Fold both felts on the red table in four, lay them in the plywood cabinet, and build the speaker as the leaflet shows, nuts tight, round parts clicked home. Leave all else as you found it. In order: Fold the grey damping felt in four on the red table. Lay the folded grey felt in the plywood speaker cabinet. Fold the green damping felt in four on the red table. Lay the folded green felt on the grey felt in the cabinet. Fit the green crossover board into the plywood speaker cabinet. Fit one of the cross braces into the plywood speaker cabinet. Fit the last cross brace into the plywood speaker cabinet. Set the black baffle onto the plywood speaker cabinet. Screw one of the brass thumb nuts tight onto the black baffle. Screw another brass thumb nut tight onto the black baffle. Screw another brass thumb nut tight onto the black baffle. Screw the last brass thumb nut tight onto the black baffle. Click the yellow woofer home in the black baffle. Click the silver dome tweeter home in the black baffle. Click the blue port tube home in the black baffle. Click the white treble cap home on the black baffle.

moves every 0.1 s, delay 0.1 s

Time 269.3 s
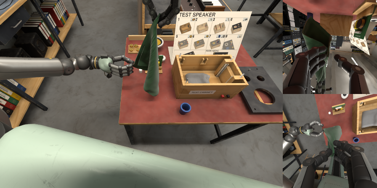C558 R512550347482598501598518490000t500497643i523518646m500512649r477517646e561477266 L487610359600504494506500600022t500520645i523481647m500481646r477481647e378562306

L512499498
L510499498
L508499498
hold
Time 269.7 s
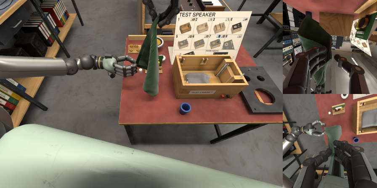C558 R512550347482598501598518490000t500497643i523518646m500512649r477517646e560477266 L492610359600503494506500600022t500520645i523481647m500481646r477481647e380563307

L502499498
hold
hold
hold
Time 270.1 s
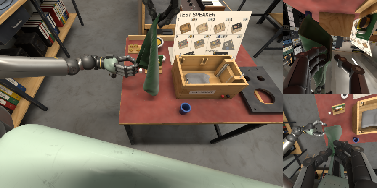C558 R512550347482598501598518490000t500497643i523518646m500512649r477517646e560477266 L493610359600503494506500600022t500520645i523481647m500481646r477481647e381563308

hold
hold
Lt500497500i500503500m500503500r500503500
Lt500495500i500505500m500505500r500505500
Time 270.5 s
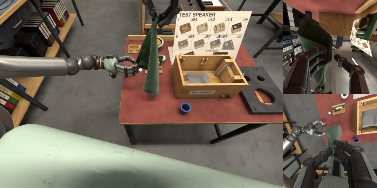C558 R512550347482598501598518490000t500497643i523518646m500512649r477517646e560477266 L493610359600503494506500600022t500520645i523481647m500481646r477481647e380563308

Li500505500r500505500
Lt500495500i500505500m500505500r500505500
Lt500495500i500505500m500505500r500505500
Lt500495500i500505500m500505500r500505500
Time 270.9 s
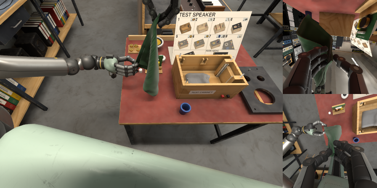C558 R512550347482598501598518490000t500497643i523518646m500512649r477517646e560477266 L493610359600503494506500600012t500516645i523486647m500486646r477486647e380563308

Lt500495500i500505500m500505500r500505500
Lt500495500i500505500m500505500r500505500
Lt500495500i500505500m500505500r500505500
Lt500495500i500505500m500506500r500505500
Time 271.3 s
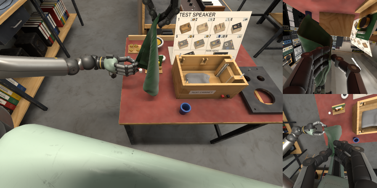C558 R512550347482598501598518490000t500497643i523518646m500512649r477517646e560477266 L493610359600503494506500600002t500511645i523492647m500491647r477492647e380563308

Lt500494500i500506500m500507500r500506500
Lt500497499i500501500m500503499r500501500
Lt500488495i500505498m500508496r500505498
Lt500480490i500508496m500513494r500509496
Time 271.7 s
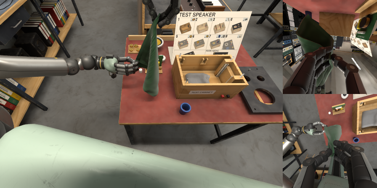C558 R512550347482598501598518490000t500497643i523518646m500512649r477517646e560477266 L493610359600503494506500600002t500511647i523497647m500491649r477497647e380563308

Lt500475486i500511494m500517492r500512494
Li500508496
Lm500518493
hold
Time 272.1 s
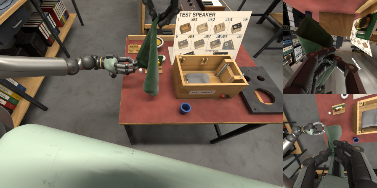C558 R512550347482598501598518490000t500497643i523518646m500512649r477517646e560477266 L493610359600503494506500600000t500507645i523507642m500490648r477502645e380563308

hold
Lr500507497
Lt500479488
hold
Lr500507496
hold
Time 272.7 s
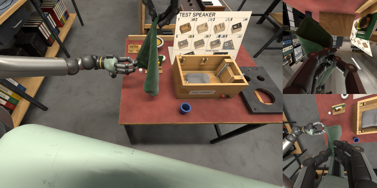C558 R512550347482598501598518490000t500497643i523518646m500512649r477517646e560477266 L493610359600503494506500600000t500506645i523508641m500489649r477502645e380563308

hold
hold
hold
hold
R502500497501497500500 L498498498500500503500
